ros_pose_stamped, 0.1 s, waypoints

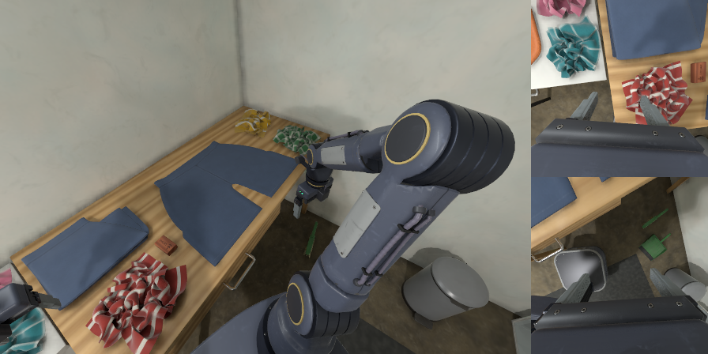R 296 -416 926, 0 0 -100, 0 -100 0, 110. L 402 305 980, 20 2 -98, 15 -99 1, 77. Base. Head -36 46. Camera 44 -40 1501, 56 -41 -72, -59 -81 1
right_pose: {position: {x: 0.2958, y: -0.4158, z: 0.9261}, orientation: {x: 1.000, y: 0.000, z: -0.001, w: 0.001}}
right_gripper: {position: 0.1100}
left_pose: {position: {x: 0.4017, y: 0.3050, z: 0.9801}, orientation: {x: -0.992, y: -0.077, z: -0.099, w: 0.005}}
left_gripper: {position: 0.0770}
base: {forward: 0.0000, left: 0.0000, turn_left: 0.000}
head: {pan: -0.628, tilt: 0.797}

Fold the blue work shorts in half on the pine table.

right_pose: {position: {x: 0.2961, y: -0.4165, z: 0.9257}, orientation: {x: 1.000, y: 0.000, z: 0.000, w: 0.000}}
left_pose: {position: {x: 0.4019, y: 0.3043, z: 0.9801}, orientation: {x: -0.993, y: -0.072, z: -0.097, w: 0.004}}
base: {forward: 0.0006, left: -0.0020, turn_left: -0.001}
